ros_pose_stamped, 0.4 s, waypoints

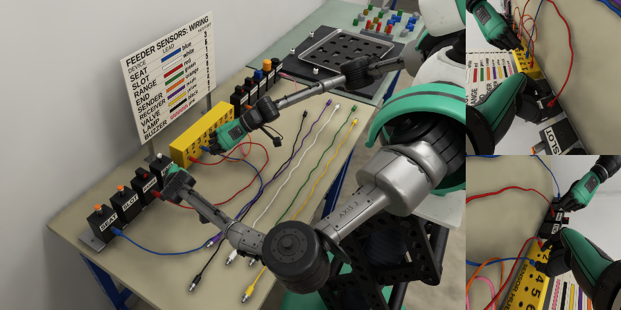R 558 102 93, 70 -8 -71, 9 100 -3, 13, tips 15 27 124, 15 67 125, 6 43 74, -10 40 66, -22 39 59. L 566 336 91, 65 17 -74, -10 98 14, 14, tips 15 -26 124, 15 -67 126, 7 -43 73, -10 -41 66, -21 -39 59. Base. Camera 55 764 840, 40 -61 -69, -84 -55 -1
right_pose: {position: {x: 0.5575, y: 0.1022, z: 0.0934}, orientation: {x: 0.037, y: 0.924, z: -0.031, w: 0.379}}
right_gripper: {position: 0.0131}
right_thumb: {thumb_x: 0.0152, thumb_y: 0.0271, thumb_z: 0.1244}
right_index: {index_x: 0.0154, index_y: 0.0674, index_z: 0.1254}
right_middle: {middle_x: 0.0063, middle_y: 0.0431, middle_z: 0.0736}
right_ring: {ring_x: -0.0099, ring_y: 0.0400, ring_z: 0.0656}
right_little: {little_x: -0.0215, little_y: 0.0388, little_z: 0.0591}
left_pose: {position: {x: 0.5655, y: 0.3364, z: 0.0908}, orientation: {x: -0.024, y: 0.932, z: 0.085, w: 0.351}}
left_gripper: {position: 0.0135}
left_thumb: {thumb_x: 0.0151, thumb_y: -0.0264, thumb_z: 0.1240}
left_index: {index_x: 0.0148, index_y: -0.0671, index_z: 0.1255}
left_middle: {middle_x: 0.0065, middle_y: -0.0426, middle_z: 0.0728}
left_ring: {ring_x: -0.0098, ring_y: -0.0406, ring_z: 0.0660}
left_little: {little_x: -0.0209, little_y: -0.0392, little_z: 0.0592}
base: {forward: 0.0000, left: 0.0000, turn_left: 0.000}

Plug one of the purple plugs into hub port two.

right_pose: {position: {x: 0.5166, y: -0.0399, z: 0.0833}, orientation: {x: 0.189, y: 0.903, z: -0.093, w: 0.373}}
right_gripper: {position: 0.0147}
right_thumb: {thumb_x: 0.0153, thumb_y: 0.0269, thumb_z: 0.1244}
right_index: {index_x: 0.0153, index_y: 0.0669, index_z: 0.1259}
right_middle: {middle_x: 0.0067, middle_y: 0.0432, middle_z: 0.0737}
right_ring: {ring_x: -0.0099, ring_y: 0.0401, ring_z: 0.0658}
right_little: {little_x: -0.0214, little_y: 0.0395, little_z: 0.0590}
left_pose: {position: {x: 0.5207, y: 0.3486, z: 0.0851}, orientation: {x: -0.174, y: 0.926, z: 0.118, w: 0.313}}
left_gripper: {position: 0.0138}
left_thumb: {thumb_x: 0.0153, thumb_y: -0.0257, thumb_z: 0.1240}
left_index: {index_x: 0.0147, index_y: -0.0669, index_z: 0.1255}
left_middle: {middle_x: 0.0058, middle_y: -0.0433, middle_z: 0.0742}
left_ring: {ring_x: -0.0099, ring_y: -0.0405, ring_z: 0.0661}
left_little: {little_x: -0.0209, little_y: -0.0386, little_z: 0.0592}
